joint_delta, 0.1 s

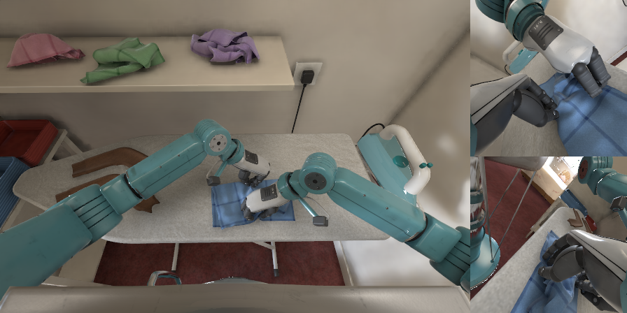R joints 28 35 -54 112 62 -66 -38, 314 -64 895, 0 1 -100, -3 100 1, 14, tips 15 34 124, 22 66 125, 4 60 126. L joints 42 10 -58 84 58 -67 -34, 407 -54 909, 0 0 -100, -6 100 0, 0, tips 16 -33 124, 21 -47 124, 5 -44 124. Torso joints 410. Base. Head 0 54. Camera 110 0 1457, 58 0 -81, 0 -100 0

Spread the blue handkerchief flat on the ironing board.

R499501498497498499499494t500504500i500499500m500495500 L500499500499500500500500t503470487i498519490m500508495 B500500500
